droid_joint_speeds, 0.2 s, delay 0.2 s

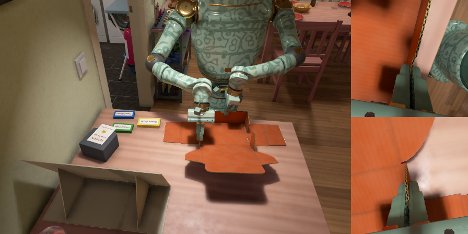R joints 56 36 -63 90 64 -91 83, 577 -231 66, 43 -7 -90, -13 -99 2, 3. L joints 73 2 -89 79 102 -95 8, 420 -77 70, -7 -14 -99, -99 12 6, 3. Torso joints 352. Base. Camera 1371 -395 826, -78 6 -63, 8 100 -1

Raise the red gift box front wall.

[-0.38, 0.18, -0.09, 0.48, -0.87, 0.17, 0.41, 1.00, 0.00, 0.00, 0.00, -0.01, 0.00, 0.00, -0.01, 1.00, 0.000, 0.000, 0.000, 0.00]
